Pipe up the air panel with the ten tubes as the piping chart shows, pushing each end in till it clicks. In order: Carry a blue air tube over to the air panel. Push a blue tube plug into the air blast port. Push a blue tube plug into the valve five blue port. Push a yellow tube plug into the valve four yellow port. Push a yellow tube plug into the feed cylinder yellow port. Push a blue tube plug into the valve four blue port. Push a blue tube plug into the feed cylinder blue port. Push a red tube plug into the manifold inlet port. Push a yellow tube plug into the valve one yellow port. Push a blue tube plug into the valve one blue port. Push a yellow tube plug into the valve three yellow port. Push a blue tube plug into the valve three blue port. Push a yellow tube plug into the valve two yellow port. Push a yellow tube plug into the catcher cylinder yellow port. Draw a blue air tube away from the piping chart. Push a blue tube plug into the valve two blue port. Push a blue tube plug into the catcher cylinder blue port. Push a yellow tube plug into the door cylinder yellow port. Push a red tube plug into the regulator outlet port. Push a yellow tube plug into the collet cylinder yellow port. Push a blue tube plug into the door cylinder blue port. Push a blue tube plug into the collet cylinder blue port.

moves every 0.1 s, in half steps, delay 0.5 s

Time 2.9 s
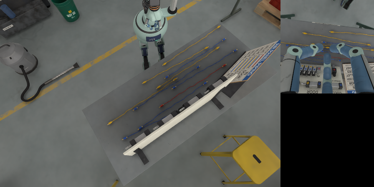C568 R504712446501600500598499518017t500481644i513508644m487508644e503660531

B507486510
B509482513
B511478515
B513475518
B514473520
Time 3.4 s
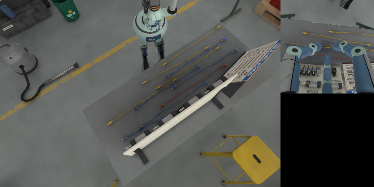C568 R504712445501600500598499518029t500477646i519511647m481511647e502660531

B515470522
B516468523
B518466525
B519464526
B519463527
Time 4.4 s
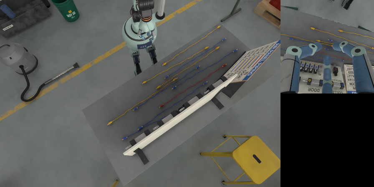C568 R492712426501600500595499532029t500477646i520511647m480511647e478660510

B518465526
B517467524
B516469522
B515471521
B513474519
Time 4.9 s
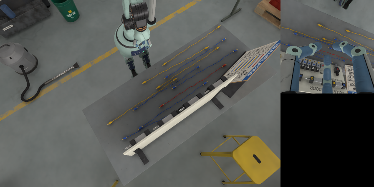C568 R485712410501600500591499542029t500477646i520511647m480511647e463660493

B511477517
B510480514
B508484511
B506488508
B504492506
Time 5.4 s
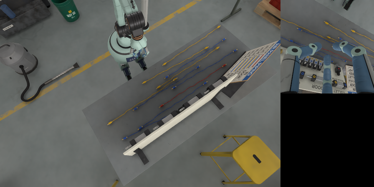C568 R480712397501600500587499550029t500477646i520511647m480511647e451660477

hold
hold
hold
hold
hold
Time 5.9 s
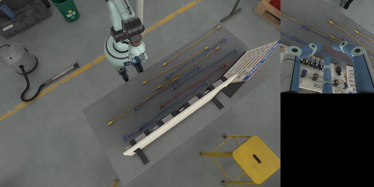C568 R478712389501600501584499554029t500477646i520511647m480511647e445660468

hold
R505504496499502498500
R513510489498504494500
R524520479497510491500
R537530468495516485500
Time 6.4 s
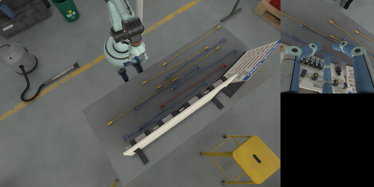C568 R478712389501600500584499554029t500477646i520511647m480511647e444660467

R549540457494522477500
R558546448492528471500
R565552439491536467500
R569554431491544463500
R568558421494552460500
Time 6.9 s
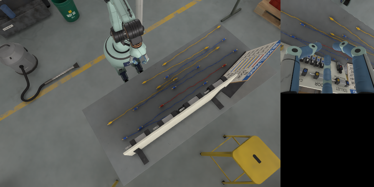C568 R481714386505600499586497551029t500477646i520511647m480511647e445660466

R561558413495560457500
R550560406495570455500
R532562400496578453500
R510566395496586453500
R482570394497592456500
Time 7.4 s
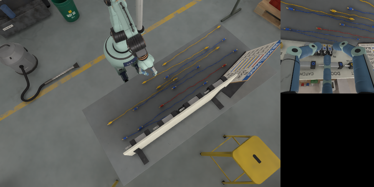C568 R498727371528595488594475525029t500477646i520511647m480511647e448661458

R455574401498596458500
R430578410498602458500
R409578422498608458500
R395570435498616452500
R387562451496622446500
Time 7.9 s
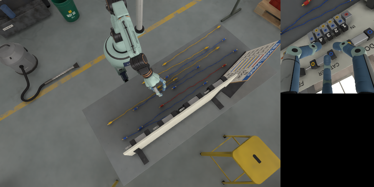C568 R509743344547579459573440467029t500477646i520511647m480511647e453665446

R388552470493618445500
R392546489489608451500
R398544506485600457500
R409542517484590465500
R418538527484582472500
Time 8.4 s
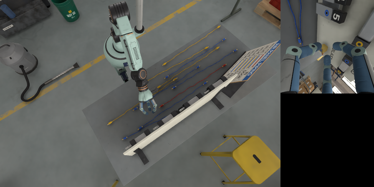C568 R489763320518565426490426433029t500477646i520511647m480511647e457671432

R432530530486568479500
R445524530488556485500
R458518525490544491500
R473512520492530494500
R485508512495516498500
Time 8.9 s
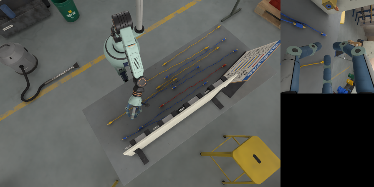C568 R459776317471560426416446489029t500477646i520511647m480511647e460677423

hold
hold
hold
R509484490
R520472478
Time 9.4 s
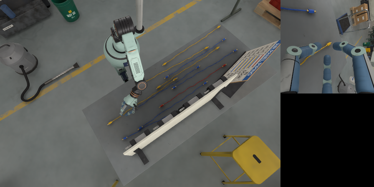C568 R445782325447559439415459535029t500477646i520511647m480511647e462681418

R537478460
R553492441
R558518431
R555542432500500500500
R538562444
